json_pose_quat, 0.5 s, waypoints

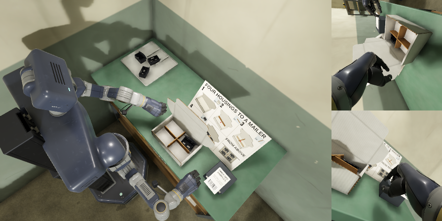R 317 -460 911, 68 0 -73, 73 0 68, 5, tips 15 32 124, 16 62 126, 7 43 74, -10 40 66, -22 39 59. L 418 -102 987, 75 6 -66, 0 100 9, 3, tips 15 -34 124, 16 -60 125, 6 -43 74, -10 -40 66, -21 -39 59. Base. Camera 93 -473 1906, 32 33 -89, 75 -66 2
{"right": {"position": [0.317, -0.460, 0.911], "rotation": [0.258, 0.657, 0.659, 0.260], "gripper": 0.005, "thumb": [0.015, 0.032, 0.124], "index": [0.016, 0.062, 0.126], "middle": [0.007, 0.043, 0.074], "ring": [-0.010, 0.040, 0.066], "little": [-0.022, 0.039, 0.059]}, "left": {"position": [0.418, -0.102, 0.987], "rotation": [0.411, 0.017, 0.910, 0.039], "gripper": 0.003, "thumb": [0.015, -0.034, 0.124], "index": [0.016, -0.060, 0.125], "middle": [0.006, -0.043, 0.074], "ring": [-0.010, -0.040, 0.066], "little": [-0.021, -0.039, 0.059]}, "base": [0.000, 0.000, 0.000]}

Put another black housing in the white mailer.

{"right": {"rotation": [0.258, 0.658, 0.658, 0.259], "index": [0.015, 0.063, 0.126], "middle": [0.007, 0.043, 0.073], "little": [-0.021, 0.039, 0.058]}, "left": {"position": [0.478, 0.072, 0.969], "rotation": [0.285, 0.023, 0.957, 0.052], "middle": [0.006, -0.044, 0.074]}}
